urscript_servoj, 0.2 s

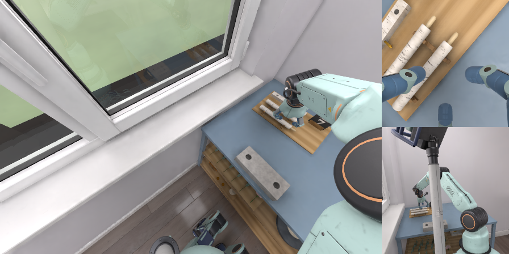R joints -34 36 77 142 -47 44, 582 288 133, 43 -15 -89, -89 -24 -39, 51, tips 0 -34 147, 29 17 146, -29 17 147. Torso joints 184. Base. Head 54 60. Camera 17 264 656, 29 40 -87, 81 -59 0
servoj([-0.5875, 0.6308, 1.3369, 2.4790, -0.8160, 0.7659])
rq_move(163)
set_thumb([0.000, -0.034, 0.147])
set_index([0.029, 0.017, 0.146])
set_middle([-0.029, 0.017, 0.147])
set_torso([0.184])
set_base([0.000, 0.000, 0.0000])
set_head([0.9431, 1.0503])

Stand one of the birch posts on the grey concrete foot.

servoj([-0.5757, 0.7270, 1.2110, 2.6407, -0.7864, 0.7346])
set_index([0.029, 0.017, 0.147])
set_base([0.000, 0.000, -0.0002])
